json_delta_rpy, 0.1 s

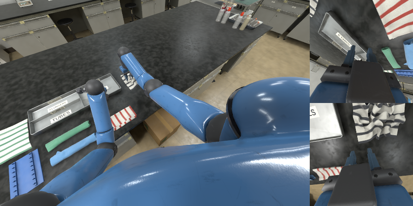R 740 -52 940, 13 4 -99, 31 -95 0, 37. L 571 166 973, 39 19 -90, -80 55 -24, 37. Base. Head -21 59. Camera 94 -23 1548, 48 -19 -86, -36 -93 0

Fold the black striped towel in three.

{"right": {"position": {"x": -0.2, "y": -0.1, "z": -9.4}}, "left": {"position": {"x": 0.3, "y": 0.6, "z": -9.2}}}
